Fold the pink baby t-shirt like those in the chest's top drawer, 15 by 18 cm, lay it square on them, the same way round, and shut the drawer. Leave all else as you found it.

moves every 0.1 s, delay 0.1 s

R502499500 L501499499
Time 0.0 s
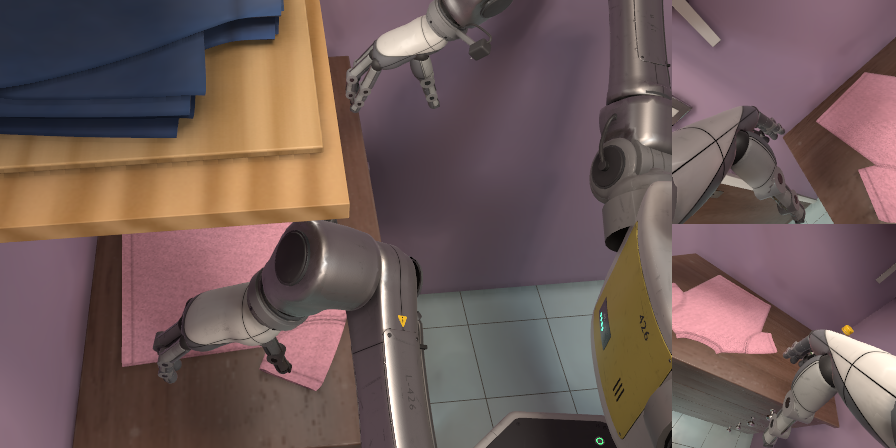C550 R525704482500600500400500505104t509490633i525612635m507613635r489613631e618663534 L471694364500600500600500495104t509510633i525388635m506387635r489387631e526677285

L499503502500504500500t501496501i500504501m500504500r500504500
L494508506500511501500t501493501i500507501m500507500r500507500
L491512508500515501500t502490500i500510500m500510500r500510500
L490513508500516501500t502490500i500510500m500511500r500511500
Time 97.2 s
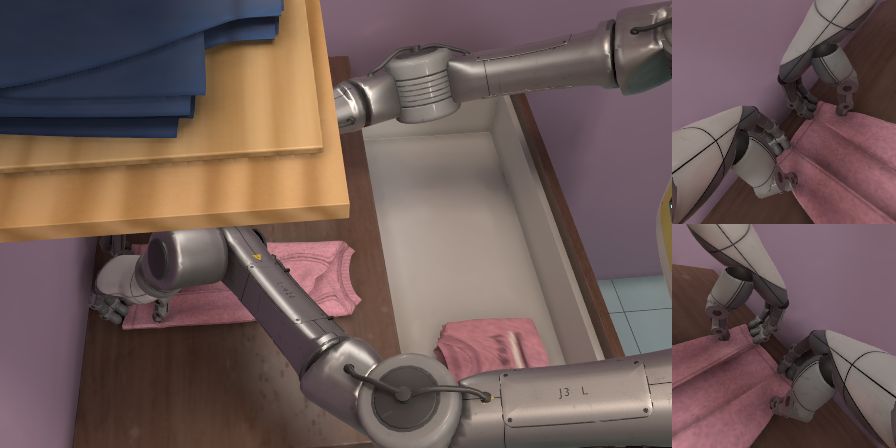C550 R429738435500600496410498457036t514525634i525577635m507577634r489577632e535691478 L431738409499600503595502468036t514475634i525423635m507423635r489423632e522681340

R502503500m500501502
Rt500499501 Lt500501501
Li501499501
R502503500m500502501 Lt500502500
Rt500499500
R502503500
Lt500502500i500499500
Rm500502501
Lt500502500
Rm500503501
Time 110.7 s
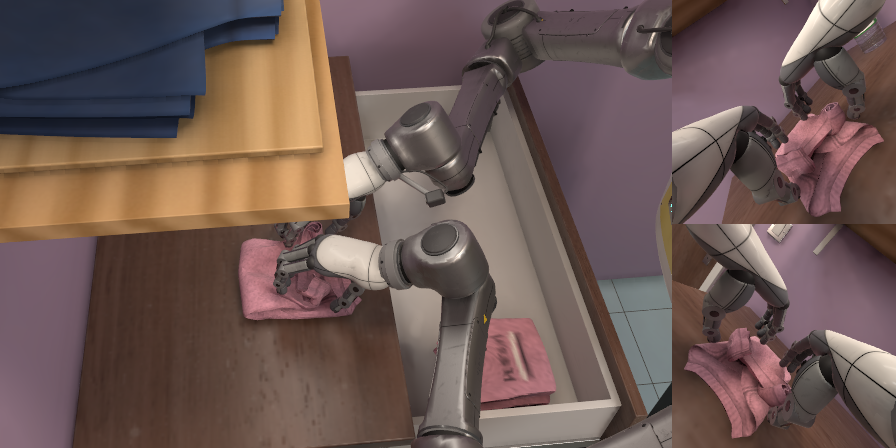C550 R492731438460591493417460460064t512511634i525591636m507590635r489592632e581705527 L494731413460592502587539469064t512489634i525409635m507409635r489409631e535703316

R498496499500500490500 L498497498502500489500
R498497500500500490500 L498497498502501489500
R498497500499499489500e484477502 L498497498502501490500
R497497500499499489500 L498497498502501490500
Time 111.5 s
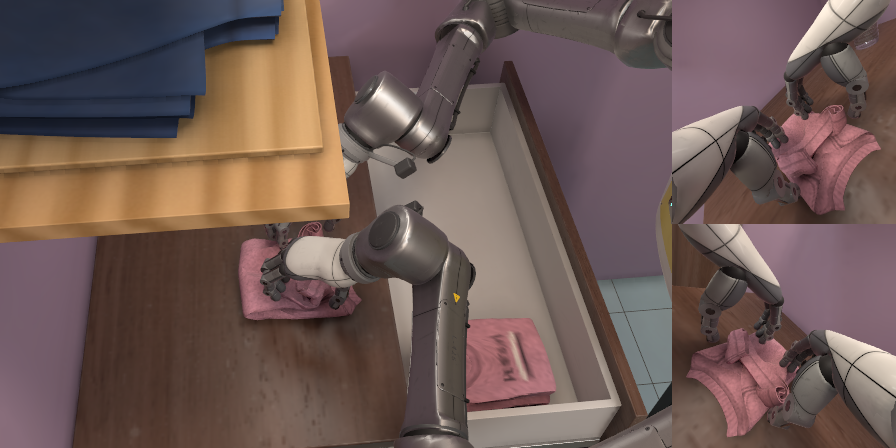C550 R491731439491599491410489458064t512511634i525591636m507590635r489592632e568688528 L492731412491599507594510468064t512489634i525409635m507409635r489409631e533697313

R496499500500499488500 L496499498502501489500
R496500500500499489500 L496500498502501489500
R496500499500499489500 L497500498502501489500
R498499499500499492500 L498499498502500492500
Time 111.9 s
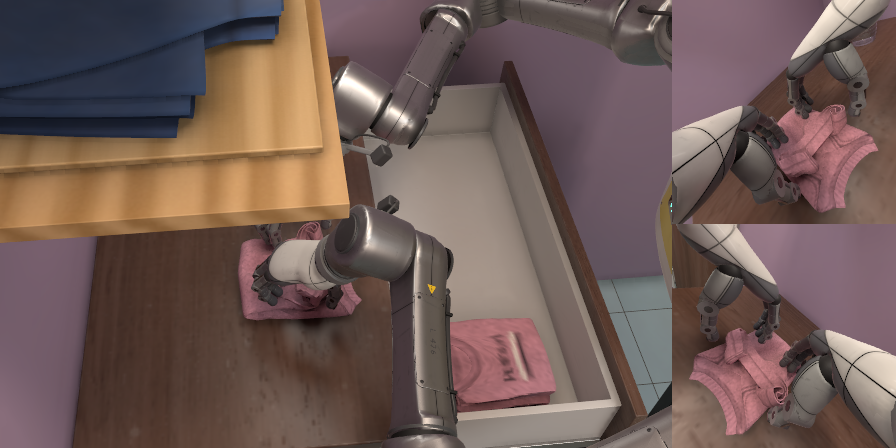C550 R489731439509599490410504457064t512511634i525591636m507590635r489592632e562681526 L491731412508599510594495467064t512489634i525409635m507409635r489409631e532695312

hold
R501499499 L501499499
hold
hold
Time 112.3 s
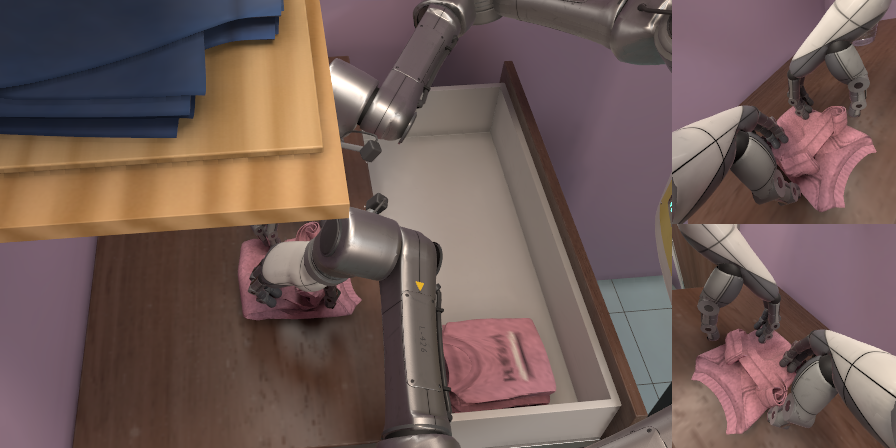C550 R489731439514599490411509456064t512511634i525591636m507590635r489592632e560679525 L490731412513598511594491467064t512489634i525409635m507409635r489409631e531694312

hold
L501500499
R501499498 L500501499
hold
hold
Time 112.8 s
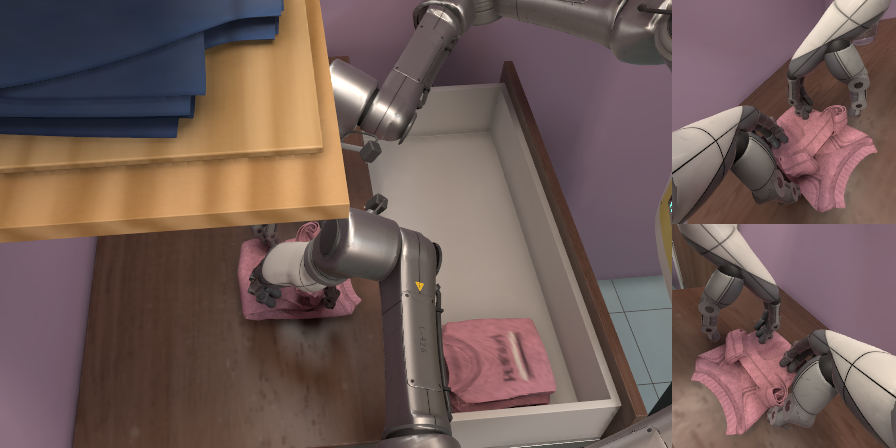C550 R489731439514599490410508456064t512511634i525591636m507590635r489592632e560679525 L490731412513599511594491467064t512489634i525409635m507409635r489409631e531694312

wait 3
R504499500 L504499499
R506500500 L507499499
R508500500 L509500499
R509500500 L508500499
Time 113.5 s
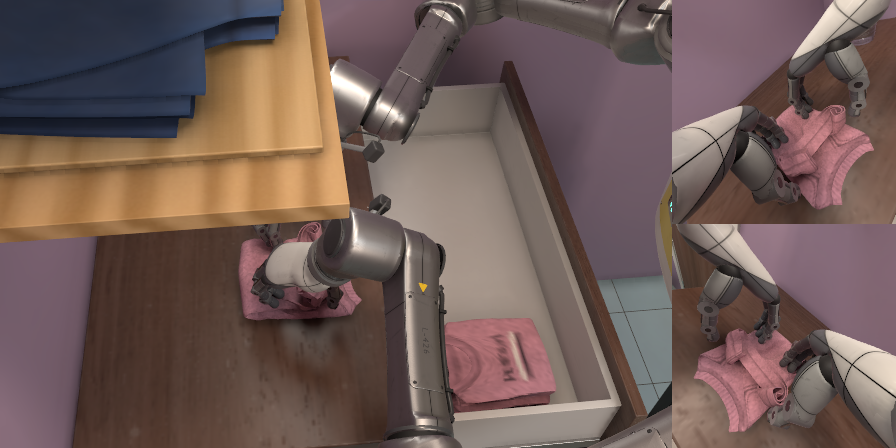C550 R490731439514599490410508456064t512511634i525591636m507590635r489592632e560679526 L492731412513599511594491467064t512489634i525409635m507409635r489409631e532695312

R509500500 L508500500500501500500e499498499
R508500500500500499500 L508499500
R508500500 L508499500
R508500500 L508500499
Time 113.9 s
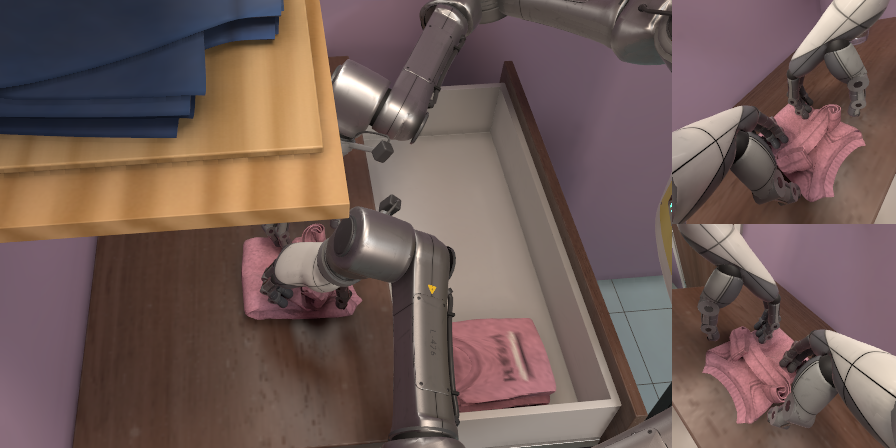C550 R493732439514598490411509456064t512511634i525591636m507591635r489592632e562679527 L495732412513599511594491466064t512489634i525409635m507409635r489409631e532695311

R509500500 L509500500
R510500500 L510499499
R510499499 L510499499
R510499499 L510499499
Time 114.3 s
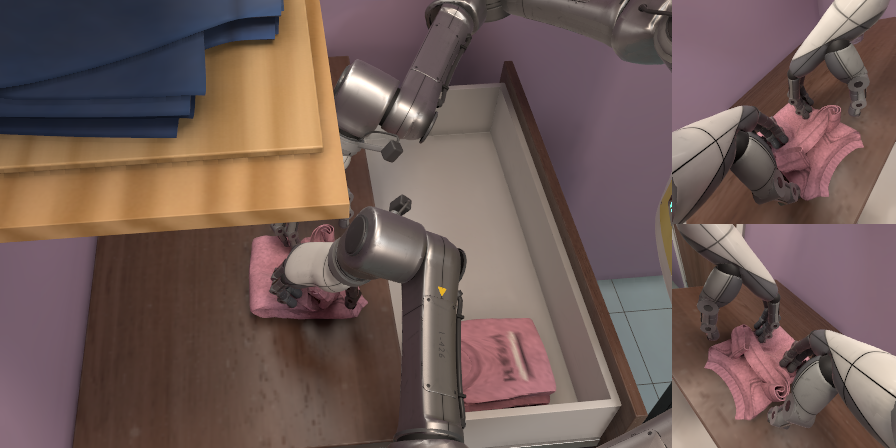C550 R497732440515598490411509456064t512511634i525591636m507591635r489592632e564680528 L498732412513599511594491466064t512489634i525409635m507409635r489409631e532696311

R510499500 L510499500
R510499500 L510500500
R509499500 L510500500
R510499499 L510499499
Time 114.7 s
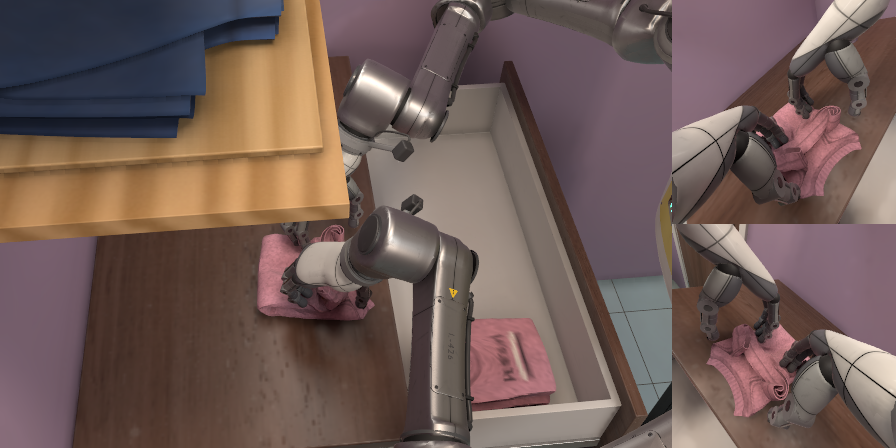C550 R500732440515598490410509456064t512511634i525591636m507591635r489592632e566680530 L502732412513599511594491466064t512489634i525409635m507409635r489409631e533697311

R510500500 L510499499
R510500500 L510500500
R510500499e502498502 L510500500
R510499499 L510499500
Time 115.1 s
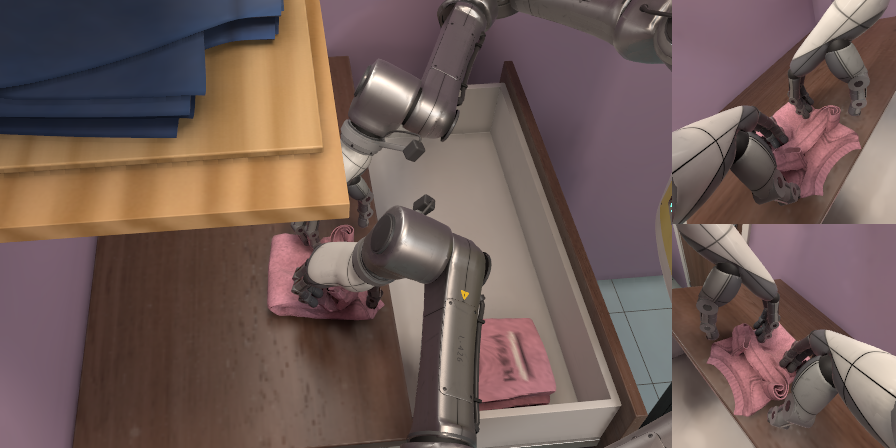C550 R504732440515598490411509456064t512511634i525591636m507591635r489592632e568680531 L506732413513599511594491466064t512489634i525409635m507409635r489409631e534698311

R510499500 L510499499
R510500500 L510500499
R510500500 L510500499
R509500499 L509500500
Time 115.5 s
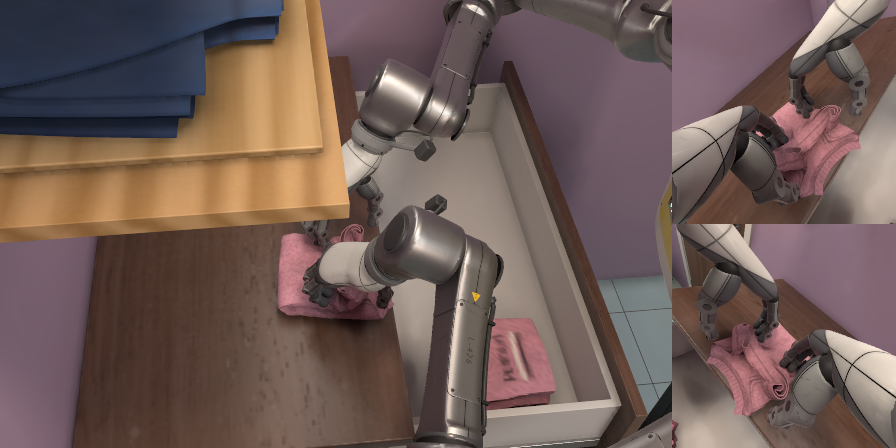C550 R508732441514598490410509456064t512511634i525591636m507591635r489592632e570680533 L509732413513599511594491467064t512489634i525409635m507409635r489409631e534699311

R506500499 L506500500
hold
R501499499
hold
hold
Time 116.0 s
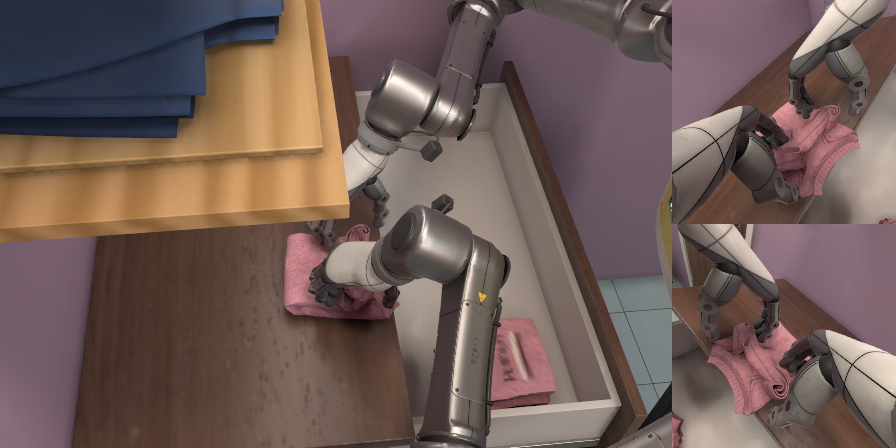C550 R510733441515598490411509456064t512511634i525591636m507591635r489592632e571680533 L511732413513599511594491466064t512489634i525409635m507409635r489409631e535700311

hold
L502499499
hold
hold
L501499499
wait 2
R500497499 L500497499
R499495499 L499495499
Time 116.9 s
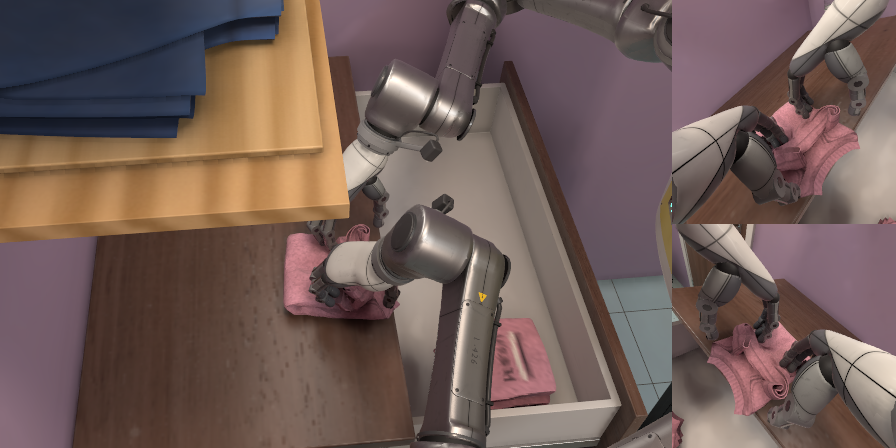C550 R510732441515598490411509456064t512511634i525591636m507591635r489592632e571680533 L511732413513599511594491466064t512489634i525409635m507409635r489409631e535700312

R499494499 L499494498
R499495499 L499495498
L500496499
hold
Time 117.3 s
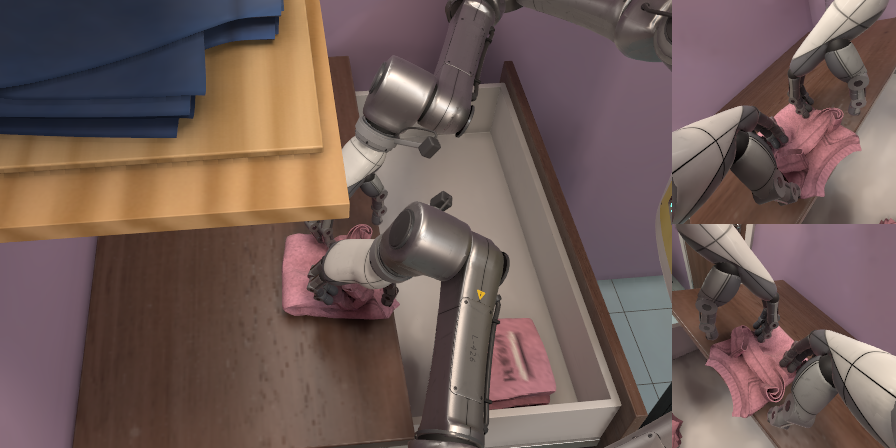C550 R509731441515598490411509456064t512511634i525591636m507591635r489592632e570679533 L511731413513598511594491466064t512489634i525409635m507409635r489409631e534699311

R501499499
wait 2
R500499498 L500499499
R499499498 L498499498 B498499500
R497499497 L496499497 B496498500
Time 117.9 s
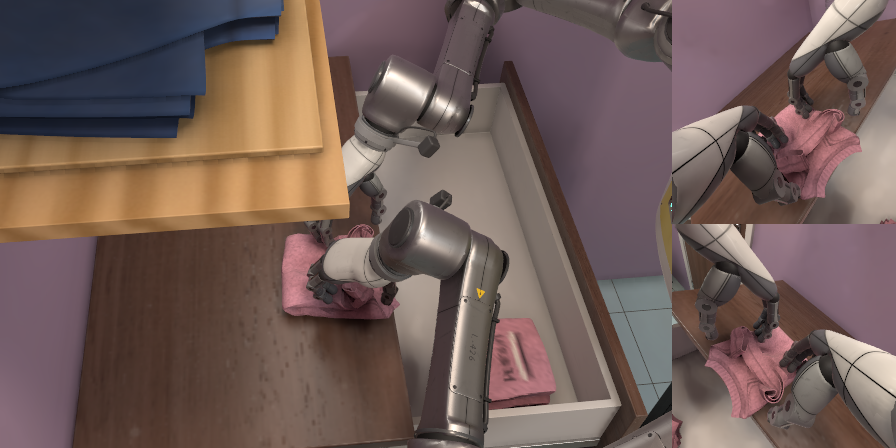C550 R508731440515598490411509456064t512511634i525591636m507591635r489592632e570679533 L510730413513599511594491466064t512489634i525409635m507409635r489409631e534699312

R495499496 L495499496 B493496500
R493498495 L493499495 B491495500
R491498495 L491499495e498493495 B490495500
R489499494 L490499494 B489494500
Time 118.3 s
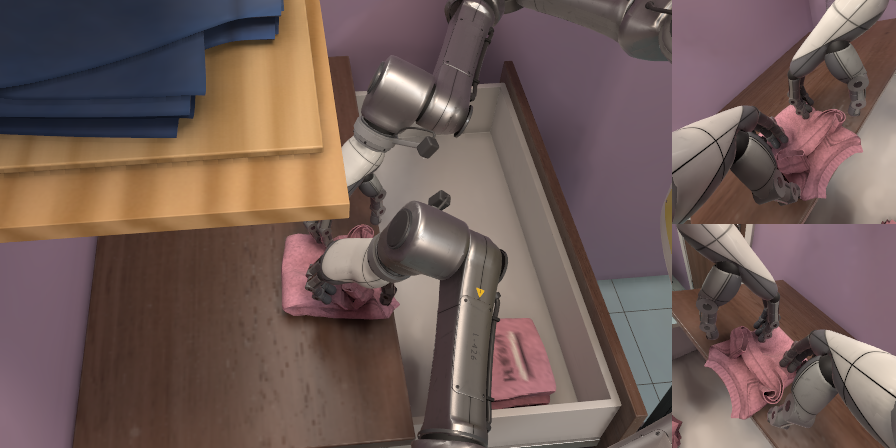C550 R508731440515598490411509456064t512511634i525591636m507591635r489592632e571679533 L510730413513598511594491466064t512489634i525409635m507409635r489409631e537698312

R488500493 L488499492 B487493500
R488499493 L487499492 B486493500
R488498493 L488499493 B486493500
R487499492 L487499493 B486493500
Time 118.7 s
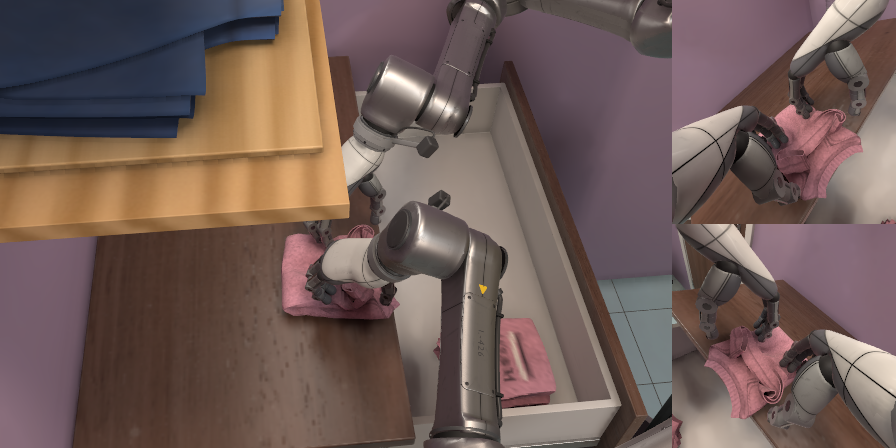C550 R508731441515598490411509456064t512511634i525591636m507591635r489592632e572680532 L510730413514598511594491466064t512489634i525409635m507409635r489409631e541696312

R487500493 L487499493 B487493500
R488499494 L488499493 B488493500
R489499494 L489500494 B488494500
R491499495 L491499495 B490495500
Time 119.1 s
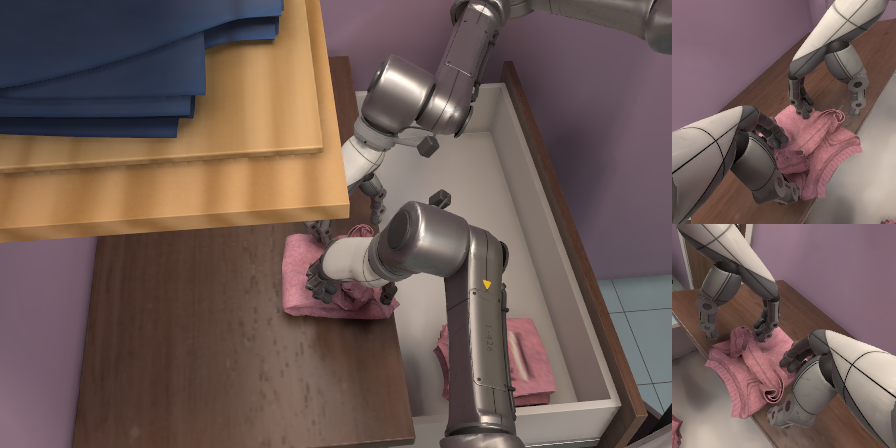C550 R508731441515598490411509456064t512511634i525591636m507591635r489592632e573680531 L510730413513599511594491466064t512489634i525409635m507409635r489409631e547694312

R494498495 L494499495 B492496500
R495498496 L495499496 B494497500
R496500497 L497500497 B496498500
L498499498
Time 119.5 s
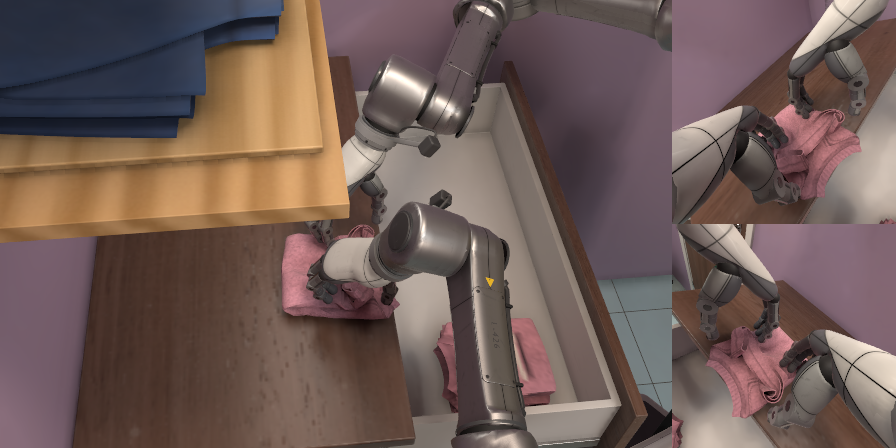C550 R509730441515598490411509456064t512511634i525591636m507591635r489592632e575681530 L511730413514598511594491466064t512489634i525409635m507409635r489409631e551693313

R500499499 L499499498 B499499500
R499499499 L499499499 B498500500
R499498499 L499499499 B497500500
R498498499 L498498499 B496500500
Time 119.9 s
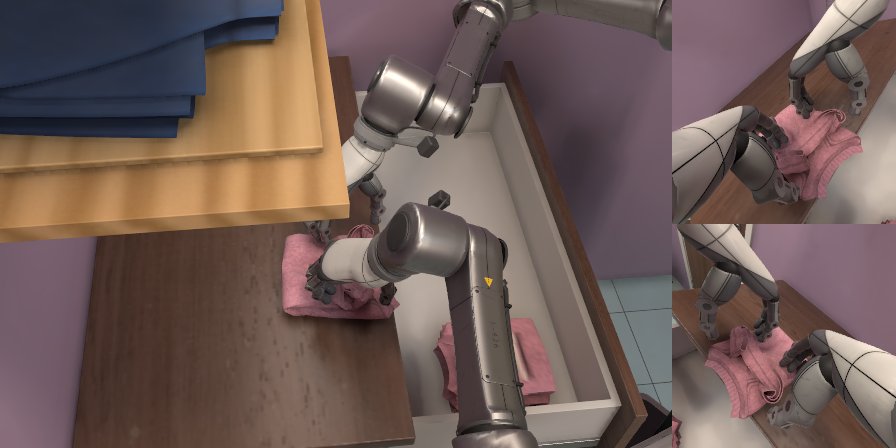C550 R508731441515598490411509456064t512511634i525591636m507591635r489592632e575681530 L510730413514598511594491466064t512489634i525409635m507409635r489409631e552693313

R497499499 L496498499 B495500500
R495500500 L495499500 B494500500
R494499500 L494499500 B493500500
R493499500 L493499500 B492500500
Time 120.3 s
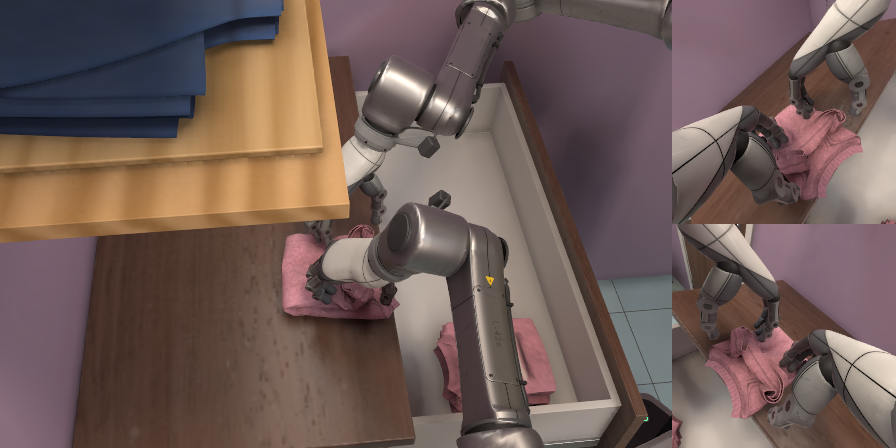C550 R509731440515598490411509456064t512511634i525591636m507591635r489592632e576681529 L510730413513598511594491466064t512489634i525409635m507409635r489409631e553693314

R492499499 L492499500 B491500500
R491498500 L492499500 B490500500
R490498500 L491499500 B489500500
R489499500 L489499500 B488500501
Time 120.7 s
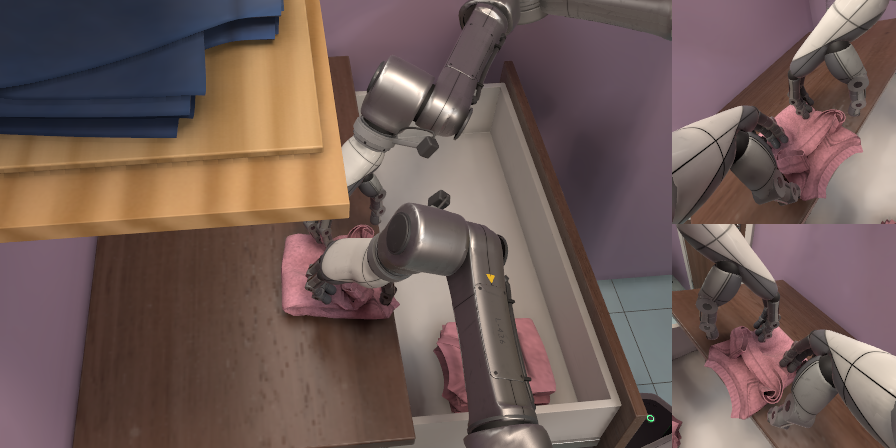C550 R508731440515598490411509456064t512511634i525591636m507591635r489592632e578680527 L510730413514598511594491466064t512489634i525409635m507409635r489409631e556692315

R488499500 L488499500 B487500501
R488499500 L488499500 B486500500
R488499500 L487499500 B485500500
R487499500e491495492 L487499500 B485500500
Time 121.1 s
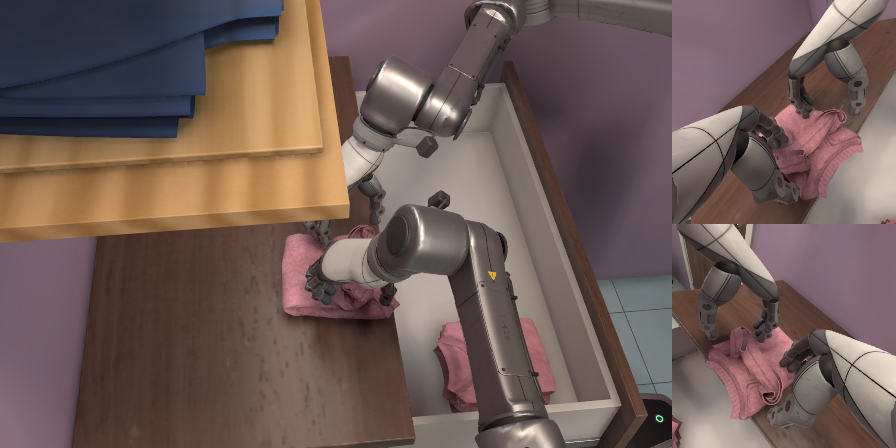C550 R508731440515598490411509456064t512511634i525591636m507591635r489592632e581680525 L510730413514598511594491466064t512489634i525409635m507409635r489409631e561691316

R486498500e492497492 L486499500 B484500500
R485498500e492498491 L485499500 B484500500
R485499500 L485499500 B483500500
R484499500 L485498500 B483500500
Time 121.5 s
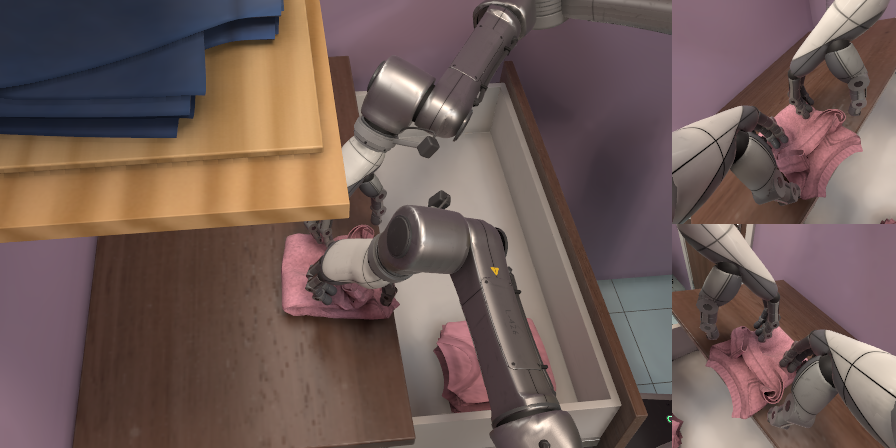C550 R509731440515598490411509456064t512511634i525591636m507591635r489592632e585678522 L510730413514598511594491467064t512489634i525409635m507409635r489409631e566689318

R485500501 L485499500e495493507 B483500500
R484498500 L484498500 B483500500
R484498500 L483499500 B482500501
R484499500 L484499500 B482500501
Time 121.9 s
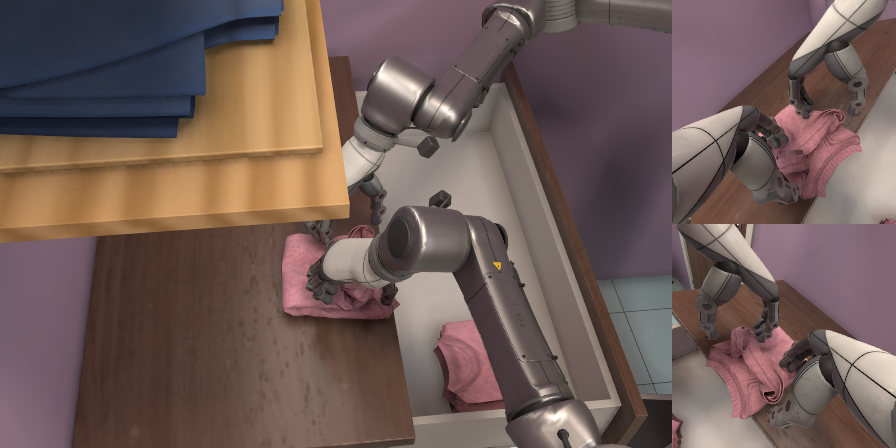C550 R508731440515598490411509456064t512511634i525591636m507591635r489592632e589677517 L510730413514598511594491466064t512489634i525409635m507409635r489409631e571687320

R485499500 L485499500 B483500500
R484498500 L485499500 B483500500
R484498501 L484499501 B483500500
R485499500 L484498500 B483500500
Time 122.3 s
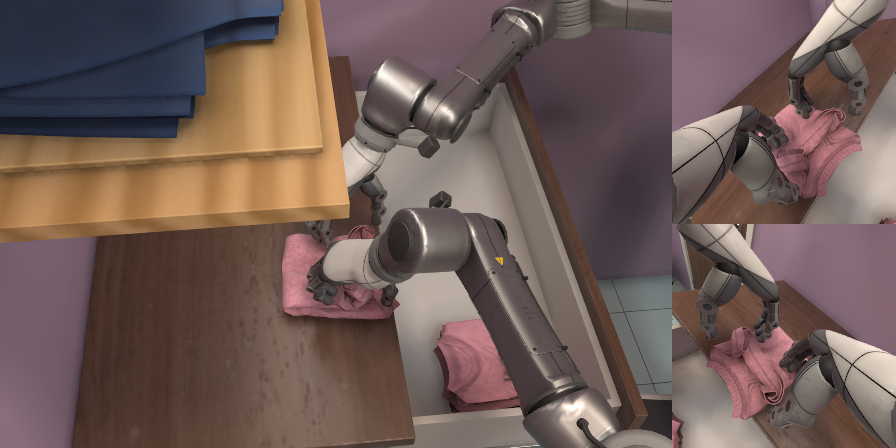C550 R508730440515598490411509456064t512511634i525591636m507591635r489592632e593677513 L510730412514598511594491467064t512489634i525409635m507409635r489409631e577685323

R485499500 L485498500 B483500500
R485499500 L486499500 B483500500
R486498500 L487499500 B484500500
R487498500 L486498500 B485500500
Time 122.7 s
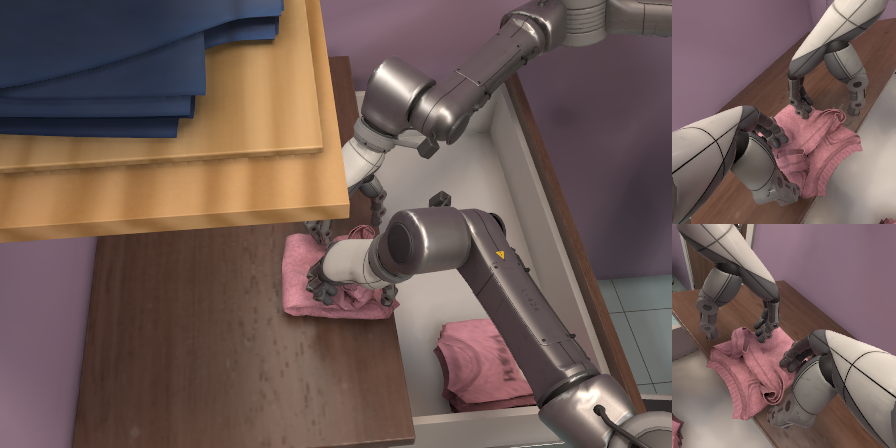C550 R509731440515598490411509456064t512511634i525591636m507591635r489592632e597676507 L511730412514598511594491467064t512489634i525409635m507409635r489409631e583683327

R487499500 L486499500 B486500501
R487499501 L488499500 B486500501
R489499500 L489499500 B487500500
R490499500 L490498500 B488500500
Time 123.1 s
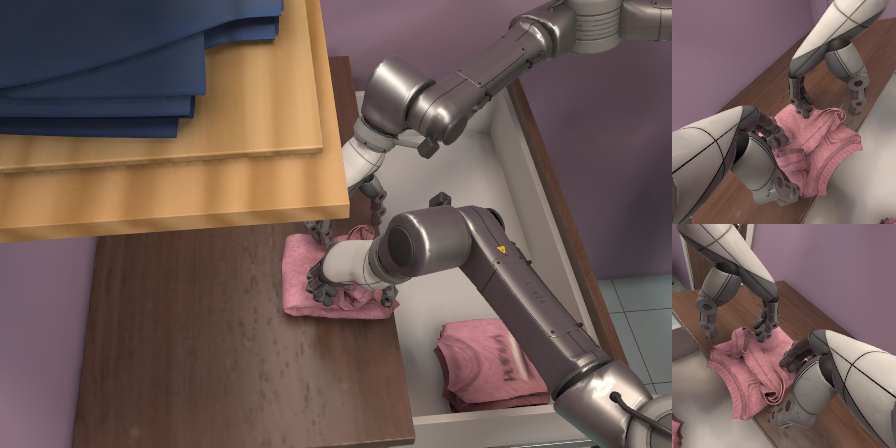C550 R508731440515598490411509456064t512511634i525591636m507591635r489592632e600675502 L510730412514598511594490467064t512489634i525409635m507409635r489409631e588682331

R491498500 L491498500 B489500500
R491499499 L491499499 B489500500
R492499500 L492499500 B490500500
R494499499 L493499500 B491500500
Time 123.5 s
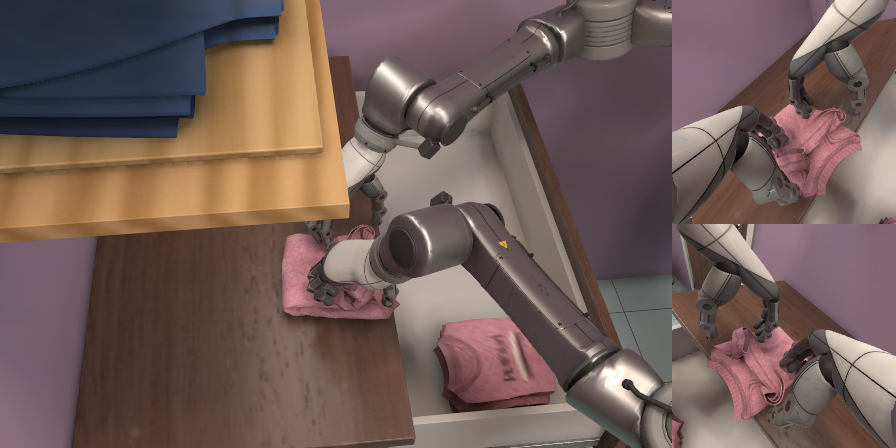C550 R509731440515598490411509456064t512511634i525591636m507591635r489592632e602675497 L511730412514598511594491467064t512489634i525409635m507409635r489409631e592680335

R495498500 L494499500 B493500500
R495499500 L495499499 B494500500
R496499499 L497499500 B495500500
R498499499 L498499499 B496500500
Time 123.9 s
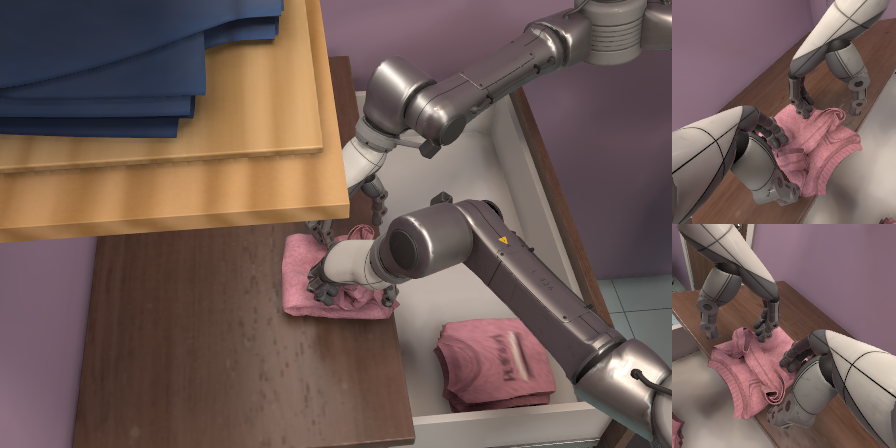C550 R509731440515598490411509456064t512511634i525591636m507591635r489592632e604674494 L511730412513598511594491467064t512489634i525409635m507409635r489409631e594679338

R499498500 B497500500
L500499499
hold
L501499500
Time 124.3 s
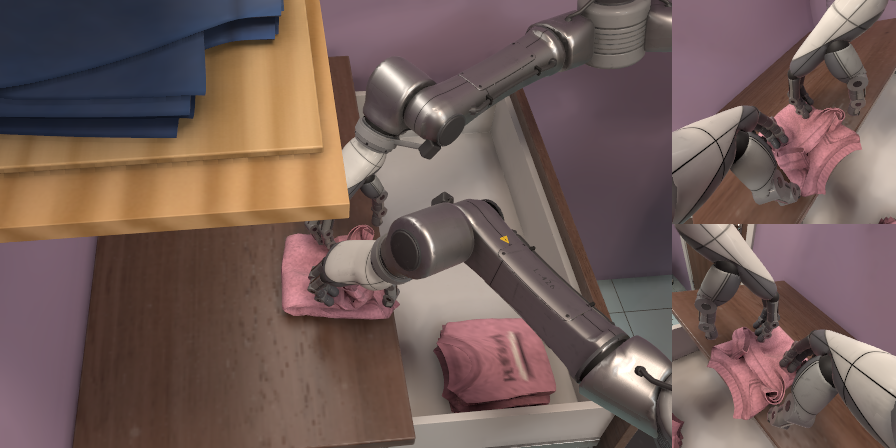C550 R509731440515598490411509456064t512511634i525591636m507591635r489592632e605674492 L511730412513599511594491467064t512489634i525409635m507409635r489409631e596679338

hold
hold
hold
L500499499
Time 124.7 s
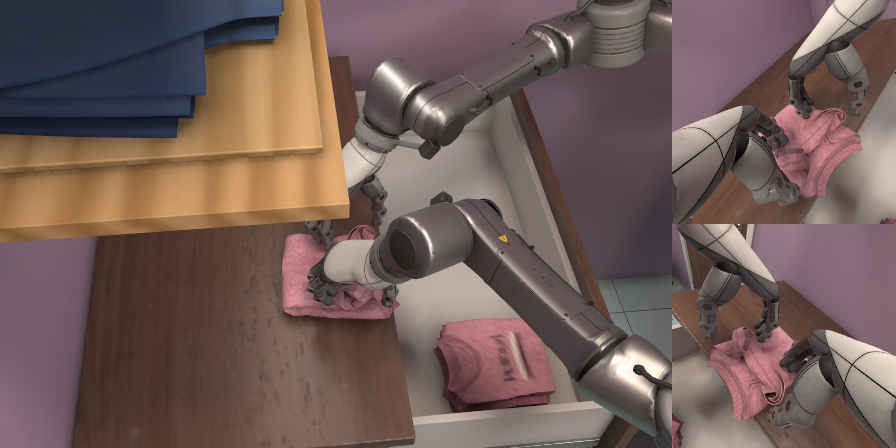C550 R509731440515598491411509456064t512511634i525591636m507591635r489592632e605674492 L511730412513599511594491467064t512489634i525409635m507409635r489409631e596679339

L496500499
L494501499
L494501499
L496501499
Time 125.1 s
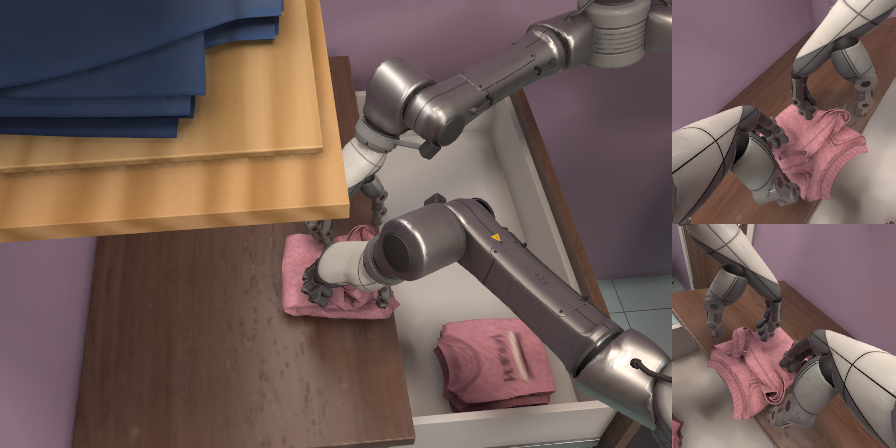C550 R509731440515598491411509456064t512511634i525591636m507591635r489592632e605674492 L508731412514598511594491467064t512489634i525409635m507409635r489409631e595678341

L500503499
L502506499
L502505499
L501503499
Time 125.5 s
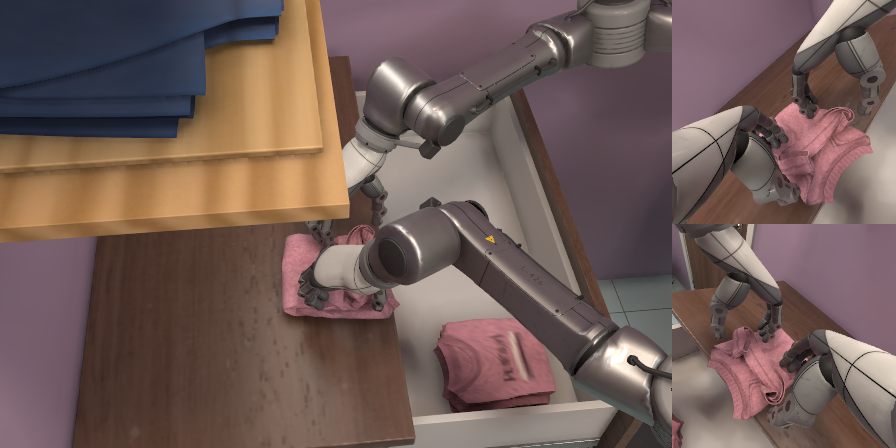C550 R509731440515598491411509456064t512511634i525591636m507591635r489592632e605674492 L507733412513598511594491467064t512489634i525409635m507409635r489409631e595679342

L501502499
L502502499
L502503499
L502501499m500500501
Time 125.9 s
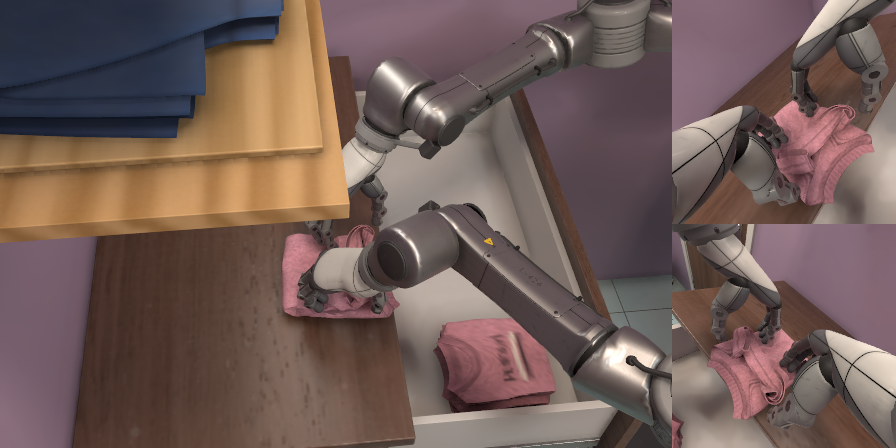C550 R509731440515598491411509456064t512511634i525591636m507591635r489592632e605674492 L507734412513599511594491467064t512489634i525409635m507409635r489409631e596680343

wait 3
Lm499499500
hold
hold
Lm500499500
hold
hold
R505499499
R508499499
